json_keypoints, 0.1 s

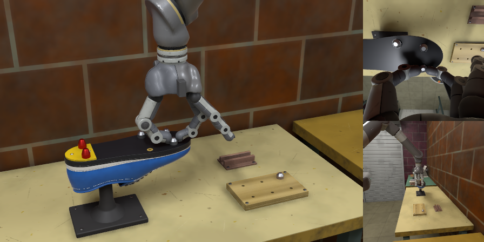R 591 189 177, 0 0 -100, -38 -93 0, 9, tips 0 -18 158, 30 116 164, 0 15 161, -30 115 165. Base. Camera -113 767 626, 70 -59 -41, -65 -76 -1
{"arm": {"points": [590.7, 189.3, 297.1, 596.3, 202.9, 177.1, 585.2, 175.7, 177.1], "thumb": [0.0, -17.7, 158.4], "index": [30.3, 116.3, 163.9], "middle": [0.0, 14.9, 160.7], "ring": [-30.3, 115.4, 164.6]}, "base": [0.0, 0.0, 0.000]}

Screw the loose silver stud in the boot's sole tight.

{"arm": {"points": [590.6, 189.4, 296.0, 598.4, 196.0, 176.0, 583.2, 182.9, 176.0], "thumb": [0.0, 1.3, 146.2], "index": [30.3, 108.4, 169.3], "middle": [0.0, -13.8, 140.5], "ring": [-30.3, 107.3, 169.6]}, "base": [0.1, 0.0, 0.000]}
